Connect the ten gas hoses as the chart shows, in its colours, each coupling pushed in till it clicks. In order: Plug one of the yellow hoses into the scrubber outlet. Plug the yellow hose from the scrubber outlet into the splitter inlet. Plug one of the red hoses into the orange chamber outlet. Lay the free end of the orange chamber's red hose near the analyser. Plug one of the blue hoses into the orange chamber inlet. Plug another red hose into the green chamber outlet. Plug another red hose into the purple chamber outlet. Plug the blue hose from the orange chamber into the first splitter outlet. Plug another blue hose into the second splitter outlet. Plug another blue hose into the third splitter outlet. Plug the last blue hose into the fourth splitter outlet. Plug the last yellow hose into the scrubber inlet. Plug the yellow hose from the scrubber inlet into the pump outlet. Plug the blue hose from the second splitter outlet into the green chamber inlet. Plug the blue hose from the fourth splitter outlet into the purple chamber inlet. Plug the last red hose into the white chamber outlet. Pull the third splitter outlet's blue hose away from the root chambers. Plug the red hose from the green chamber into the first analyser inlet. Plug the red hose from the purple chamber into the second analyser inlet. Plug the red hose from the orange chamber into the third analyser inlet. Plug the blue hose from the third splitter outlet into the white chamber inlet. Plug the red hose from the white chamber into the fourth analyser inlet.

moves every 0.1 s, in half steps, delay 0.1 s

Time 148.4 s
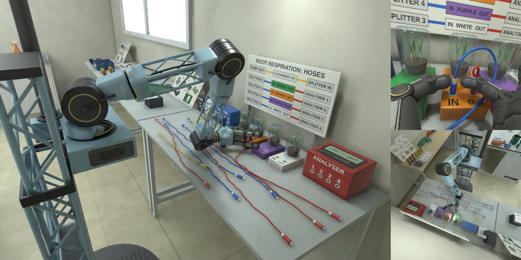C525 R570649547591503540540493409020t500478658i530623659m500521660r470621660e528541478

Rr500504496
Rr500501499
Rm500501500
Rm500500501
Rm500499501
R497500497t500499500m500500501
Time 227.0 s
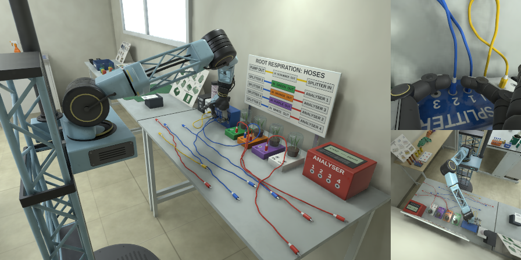C525 R536655606488596525446473580019t500477658i530622659m500520660r470624657e522534489

Rt500501500
Rr500501500
Rr500499501
Rr500498502
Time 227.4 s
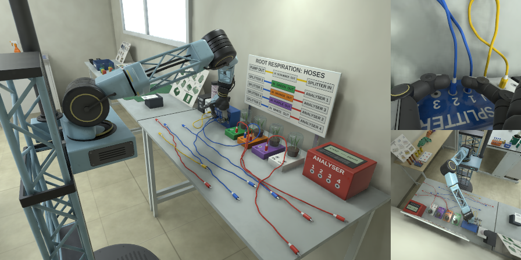C525 R536655606488596525446473580019t500478658i530625657m500520660r470626656e522534489

hold
R499496497
R499478491
R496456483
R487438480501494498500
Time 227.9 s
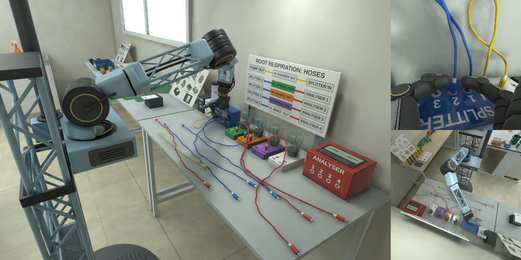C525 R536652605488596525446473580019t500478658i530625657m500520660r470625656e522530487

R474430479500484494500e492446471
R451432482499464487500
R432438486497448481500t500498500m500502500
R422442490494438478500
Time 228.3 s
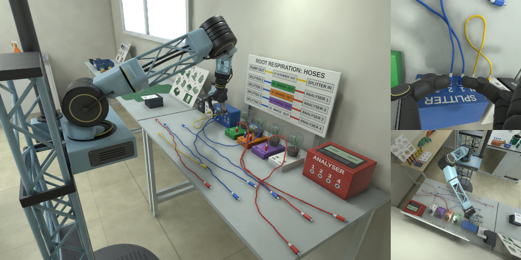C525 R528638600490597523431477568019t500478658i530625657m500520660r470625656e518517482

R422444490495436476500
R418448490494436478500e471450503
R413458491493436480500
R408488497493436486500
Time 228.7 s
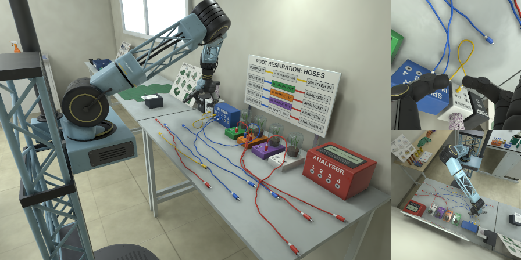C525 R512627598498599517405493530022t500476658i530625657m500522660r470625656e512506483

R407524501492434493500
R414564504492434499500
R423592508492436503500e521580549
R433604510491438505500e523594550
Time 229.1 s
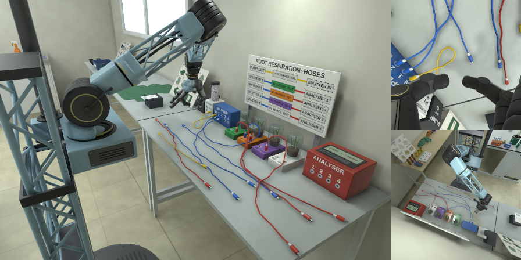C525 R493634598496599511402498481022t500476658i530625657m500522660r470625656e513514491

R442600509494444504500e515590547
R464582505498466504500
R485558500
R498530499
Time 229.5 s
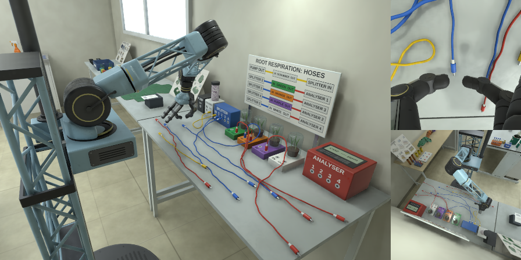C525 R483654600491599505413494451022t500476658i530625657m500522660r470625656e515529499

hold
hold
hold
hold
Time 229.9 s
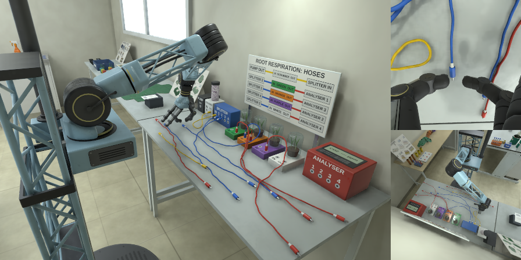C525 R483656600491599505413495451022t500476658i530625657m500522660r470625656e515529499

hold
R501502498500498500500
R503506497
R506508496500496500500
R506508496500494500500
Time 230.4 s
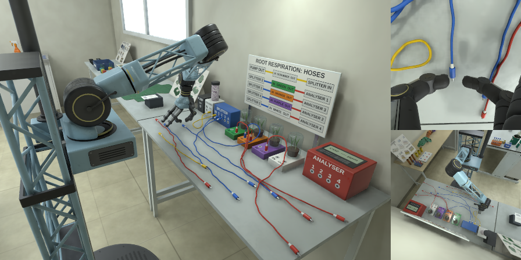C525 R483657599491599505413495450022t500476658i530625657m500522660r470625656e515530499

R504508495
R504508495501496498500
R504508495501496498500
R506508496500496500500
